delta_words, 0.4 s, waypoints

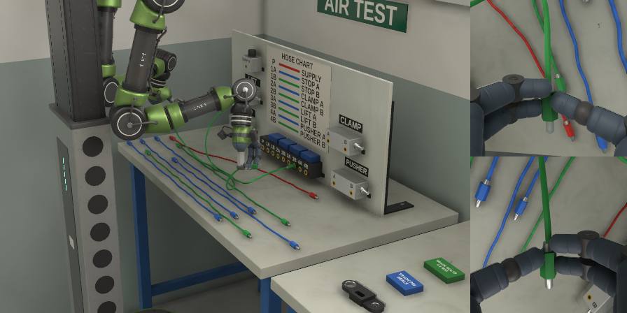R 42 780 1980, 23 95 22, 39 -29 87, 6, tips 0 -12 128, 12 10 130, -12 12 131. L -245 808 2533, 40 92 -6, -92 40 -3, 2, tips 0 10 128, 12 -6 128, -12 -11 132. Base. Camera 1776, 0 35 94, 100 1 0

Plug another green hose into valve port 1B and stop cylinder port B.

R left 36 up 16 away 66 tipaway 4 ccw 18 close 6t500505498i500497499m500495497 L left 10 up 36 near 23 tipnear 4 cw 16 tipright 8 close 2t500494497i500502499m500509494 B500500500
